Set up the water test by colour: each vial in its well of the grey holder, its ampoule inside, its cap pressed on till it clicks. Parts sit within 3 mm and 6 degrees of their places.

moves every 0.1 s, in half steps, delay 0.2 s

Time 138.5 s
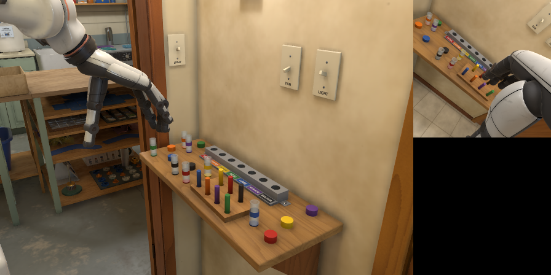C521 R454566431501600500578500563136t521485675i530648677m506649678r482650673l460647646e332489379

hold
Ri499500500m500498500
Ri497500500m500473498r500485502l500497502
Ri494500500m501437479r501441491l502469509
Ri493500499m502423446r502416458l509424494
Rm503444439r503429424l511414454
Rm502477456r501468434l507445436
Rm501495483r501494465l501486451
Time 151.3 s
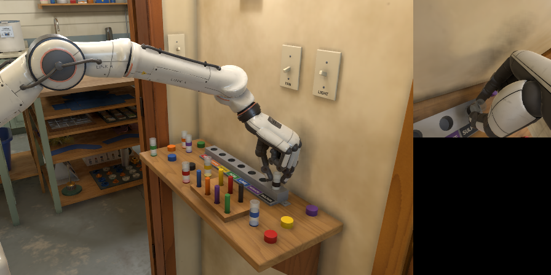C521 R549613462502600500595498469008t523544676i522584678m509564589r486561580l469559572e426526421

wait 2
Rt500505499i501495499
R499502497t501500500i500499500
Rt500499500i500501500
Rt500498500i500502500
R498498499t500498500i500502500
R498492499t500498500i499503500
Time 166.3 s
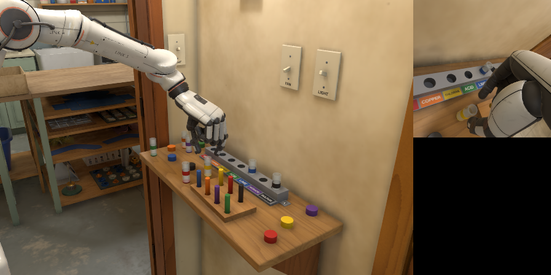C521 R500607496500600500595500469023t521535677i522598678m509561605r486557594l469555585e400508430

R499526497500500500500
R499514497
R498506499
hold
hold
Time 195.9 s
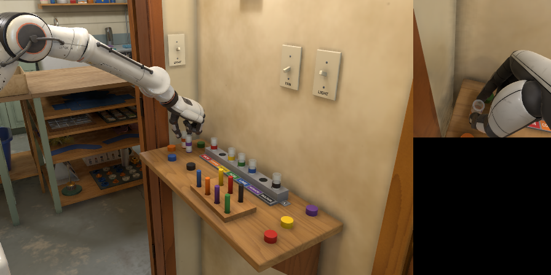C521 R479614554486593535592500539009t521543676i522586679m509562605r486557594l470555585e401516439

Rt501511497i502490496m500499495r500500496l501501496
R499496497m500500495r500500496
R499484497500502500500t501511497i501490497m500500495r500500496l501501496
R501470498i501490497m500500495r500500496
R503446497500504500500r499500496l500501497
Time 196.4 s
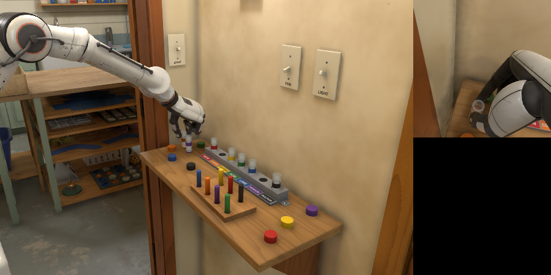C521 R479614554486593535592500539007t521544676i523584678m509561601r486557590l470556581e400516439

R507426494500508500500m500500496r499501496l500500497
R516410487500512500500m500500496r500501496l500501497
R530412476498516499500
R546434459498518499500m500500496r500501496l500501497
R559456445500518500500
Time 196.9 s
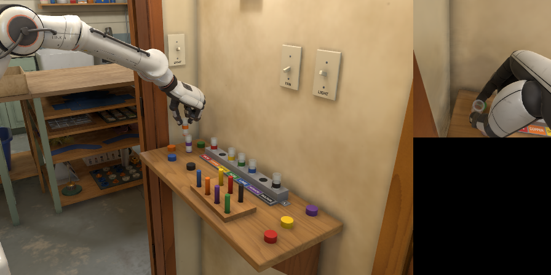C521 R481599553488593536595499532007t521545676i522584678m509562595r486558584l470558576e398511436

R566476433500516500500m500501497r499502498l500501498
R567488426500514500500
R565502425500514500500m500502498r499502499
R564512427500514500500
R560528430498512499500
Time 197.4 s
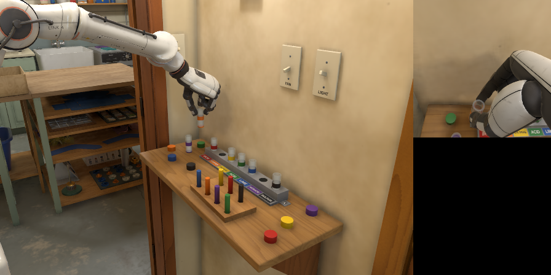C521 R495588540494593537598499518007t521545676i522584678m509563590r486559580l469559573e400508430

R554542436498510499500
R536550452500510500500
R522550470500508500500
R508536486
R502524494499502497500
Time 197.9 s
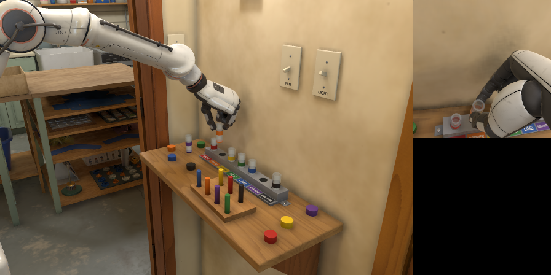C521 R511595522497593537600500507008t521545676i522584678m510564589r485560580l469559573e405509426

R501508498
R498502499500502500500
hold
hold
hold
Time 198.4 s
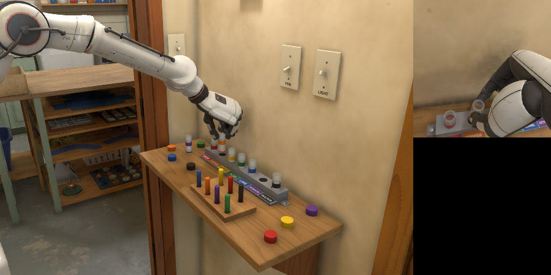C521 R513603520499593537600500504008t521545676i522584678m510564589r485560580l469559573e407510426

R499502497
R501506498
R501510498
R501510498
R499510497
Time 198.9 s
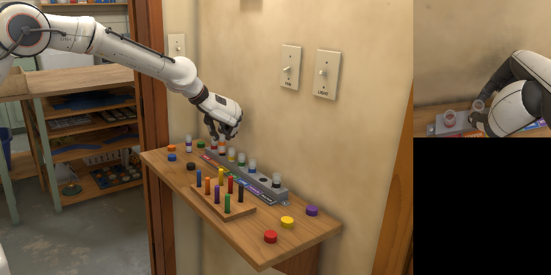C521 R513604520499593537600500504008t521545676i522584678m510564589r485560580l469559573e407510427

R499508497
R499508497
R499508497
R499512497
R499498497
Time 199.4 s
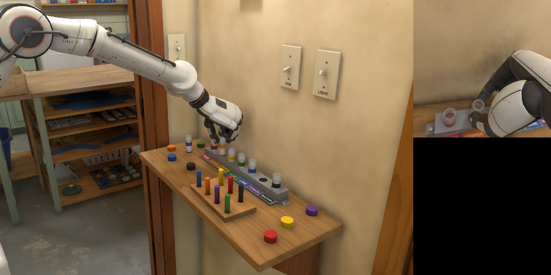C521 R514607520499593537600500504008t522545676i522584678m510564589r485560580l469559573e408511427

hold
hold
hold
hold
hold
hold
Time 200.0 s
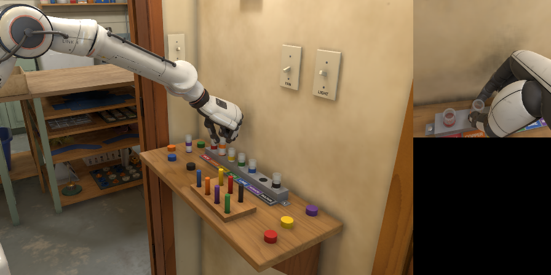C521 R514607520499593537600500504008t522545676i522584678m510564589r485560580l469559573e408511427

R498496499
R498494499
R499494497
hold
R499500497
R498506499
R498510499
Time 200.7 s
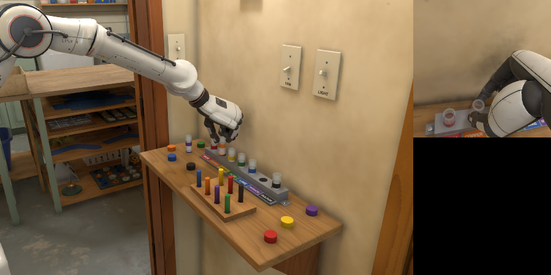C521 R514606519499593537600500504008t522545676i522584678m510564589r485560580l469559573e408511427

R499512497
R497516497
R498496499
R498494499
hold
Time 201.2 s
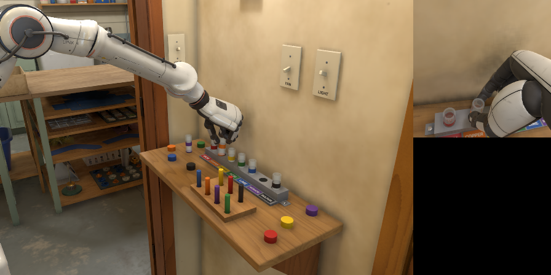C521 R514608519499593537600500504008t522545676i522584678m510564589r485560580l469559573e408512427

hold
R499496497
hold
R499498497
R499504497
R499508497
R499508497
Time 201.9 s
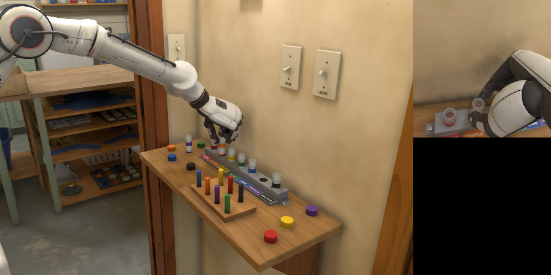C521 R514607520499593537600500504008t522545676i522584678m510564589r485560580l469559573e408511427

R496510498
R496514498
R496516498
R497520497
R499516497
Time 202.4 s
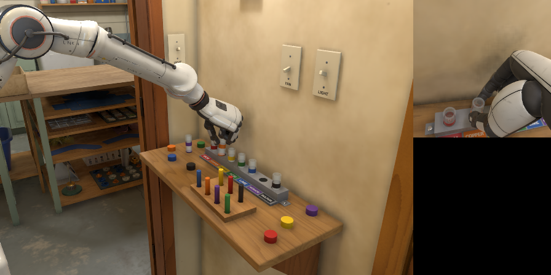C521 R514608520499593538600499504008t522545676i522585678m510564589r485560580l469559573e408512428

R497514497t499509498r500501499
R497516497
hold
R498496499500500500500
hold
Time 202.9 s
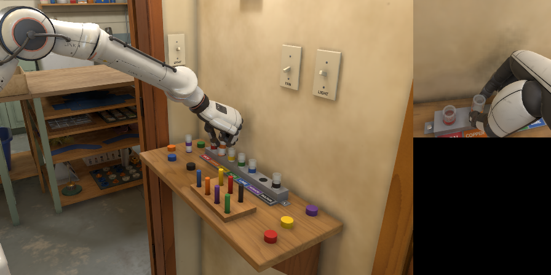C521 R514610520499593538600499504008t522545676i522585678m510564589r486561580l469559572e409513428

hold
R497500497
hold
R499500497
hold
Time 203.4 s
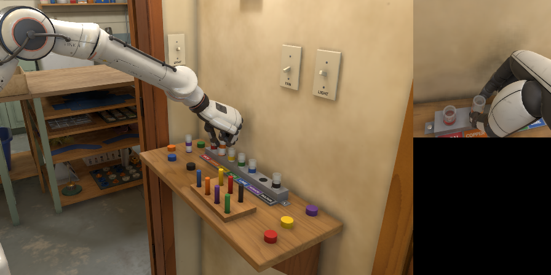C521 R514610520499593538600499504008t521545676i522584678m510564589r486561579l469559572e408512428

R498504499
R497508497
R497510497
R497512497
R498516499497500501500
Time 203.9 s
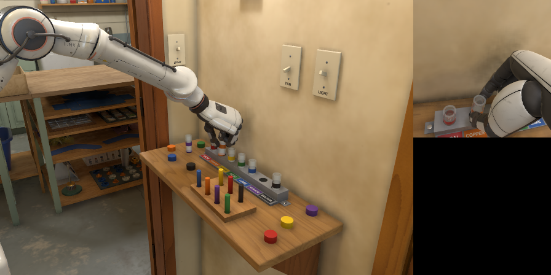C521 R514610520499593538600499504008t521545676i522584678m510564589r486561579l469559572e408512428

R497516497
hold
hold
hold
R496510498t499506498i501493498
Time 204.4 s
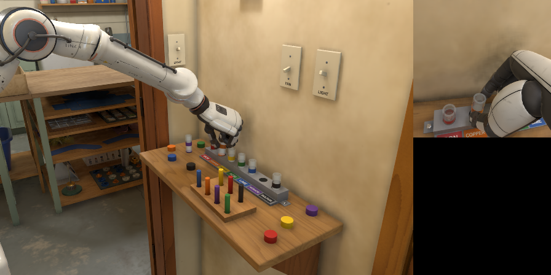C521 R514611520499593537600499504008t522545676i522584678m510564589r486561579l469559572e409513428

Rt500501500i500499500
R497510497t500499500i500501500
Rt500498500i500501500
R498496499t500498500i500502500
R498490499t500497500i500502500
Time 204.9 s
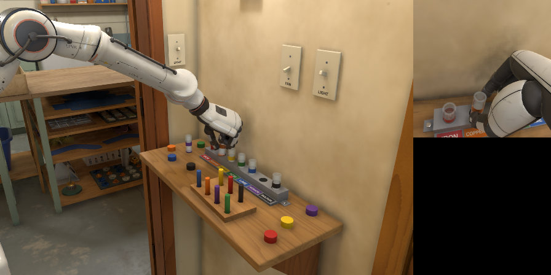C521 R514612519499593537600500504009t522545676i522586678m510564589r486561579l469559572e409513428

R498482499t500493500i499509499m500498504r500498503l501498503
R498472499t500492501i499510500m500499506r500499505l501497504
R497456501500498500500t500495500m499498511r500496507l501497508
R491446507498494499500t500498500r500498508l500499505
R468446523492488499500m499501506r500499506l500499503
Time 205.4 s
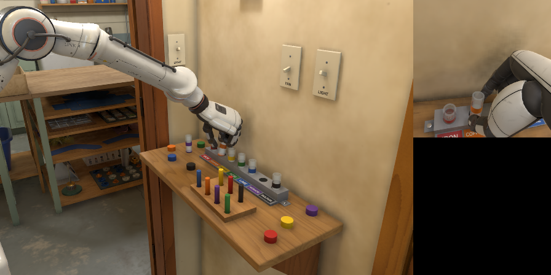C521 R513610520499593537600499504020t521537676i522594678m510563592r486559582l469557575e408512428

R444456544487484499500m500500503r500500506l501500502
R427472558485478496500m500500503r500500503l501500502
R421490562482474497500m500500503r500500503l501500502
R421504562482474497500m500500503l500500503
R424514561484476497500m500500503
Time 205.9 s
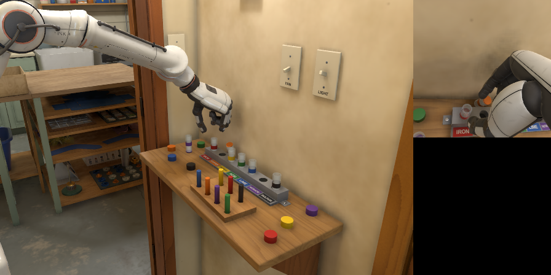C521 R505599526497595530599499514023t521535676i521598678m509562601r486557592l469556581e402509429

R437522549487480499500
R453528534492484499500
R473528517496490500500
R489520506
R498510499500498500500
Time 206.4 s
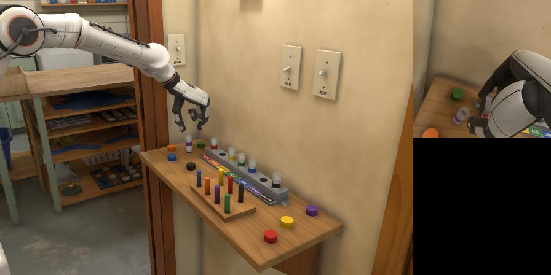C521 R485603542495599513593499536023t521535676i521598678m509561605r486557594l469556584e398512437

hold
hold
hold
hold
R500510500
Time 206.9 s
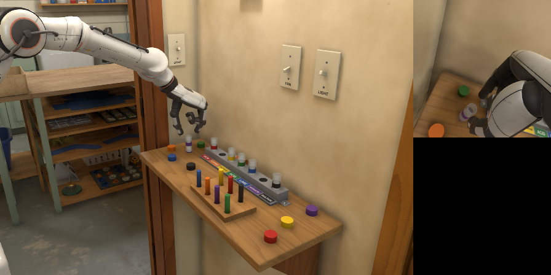C521 R483606543495599512592500538023t521535676i521598678m509561605r486557594l469556584e398513438

R499522502
R498534504
R497534501
R498526499
R498514499
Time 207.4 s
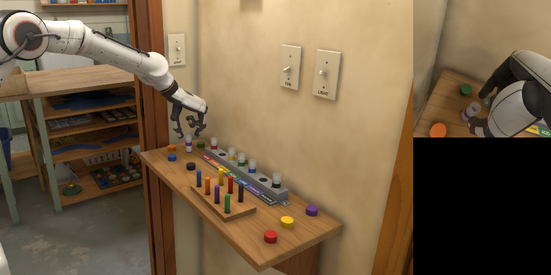C521 R483611544495599512592500538023t521535676i521598678m509561605r486557594l469556584e399515440

R498504499
hold
hold
Rt500502501i500496500
Rt500504501i500494500
Rt500504500i500494500
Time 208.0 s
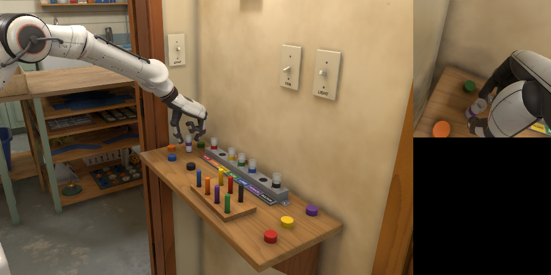C521 R483615544495599512592500538023t521535676i521598678m509561605r486557594l469556584e400516441

Rt500506500i500494500
Rt500506500i500494500
Rt500505500i500493500
Rt500505500i501493500
Rt500505500i501493500
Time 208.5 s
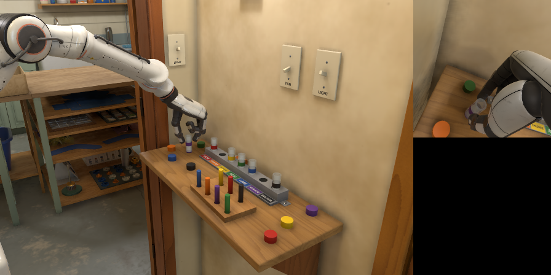C521 R483615544495599512592500538012t522542677i522590679m509561605r486557594l469556584e400516441

Rt500503499i501496499
Rt500507497i501492497m500500498r500500498l501500498
Rt501511496i502489495m500499495r500500496l501501496
Rt501513496i501489496r500500496
R499496497m500500495r500500496l501501496
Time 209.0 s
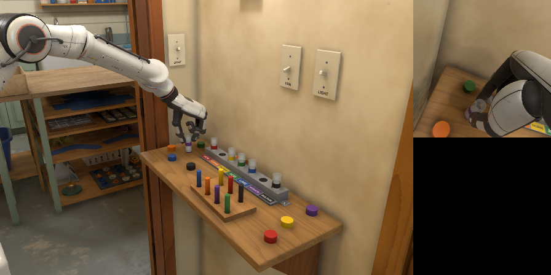C521 R483615544495599512592500538008t522544677i522585679m509562605r486557594l469556584e400516441

R502484496t501512497m500500495r500500496l501501497
R503466493500502500500r500500496l501501497
R517444477500506500500m500500496r500501496l500501497
R533432460500510500500m500500496r500501496l500501497
R549436441500512500500
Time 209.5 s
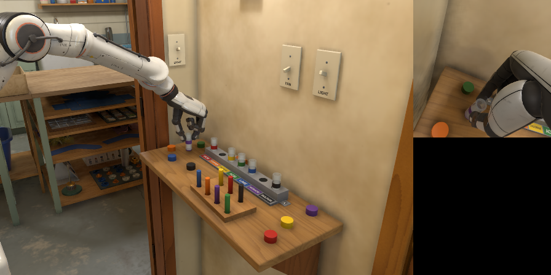C521 R483612544495599512593500538006t522545676i522585678m509561597r486557587l470557578e399515440

R559446428500514500500m500500496r499501496l500501497
R563458420500514500500
R566466417500516500500m500501497r499501497l500501498
R568470418500518500500m500502498r500502498
R569474416500518500500
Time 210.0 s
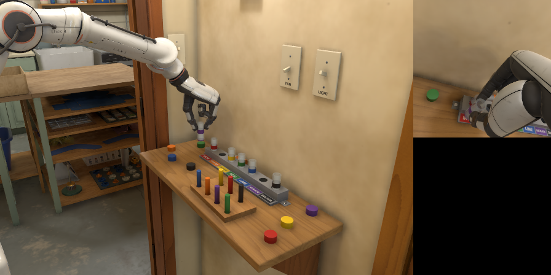C521 R497597528497599513596499527007t522545676i522585678m509562592r486558581l469559573e400509431

R566476417498518499500
R568478418498518499500
R569482416498518499500
R569488416500518500500
R567496416500518500500
